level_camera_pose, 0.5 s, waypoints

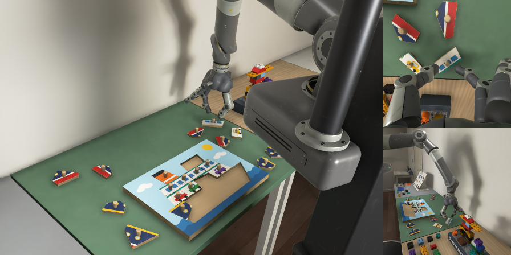R 153 721 1321, 0 100 -1, -75 0 67, 38, tips 0 -31 176, 30 120 161, 0 29 178, -30 124 157. Base. Camera 782, 4 52 85, 100 -9 0
R538680580500600499425500567038t500500500i500500500m500500500r500500500 B500500500

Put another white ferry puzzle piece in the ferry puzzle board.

R538681580500600500425500566036t500502500i500503497m500499500r500501499
